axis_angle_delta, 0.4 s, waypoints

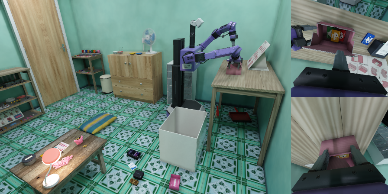R 522 -182 500, -1 48 -88, -100 -2 0, 69. L 489 -30 677, 21 1 -98, -5 100 0, 0. Base. Camera 565 -2006 950, -47 78 -40, 87 49 -7

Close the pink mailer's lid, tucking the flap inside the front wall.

right position: 0.0 0.1 -1.2; rotation: -0.99 0.03 0.16 0.5
left position: 0.0 0.0 -0.3; rotation: -0.01 -0.94 -0.34 0.7; gripper: 0.0
base: 0.0 0.0 0.0
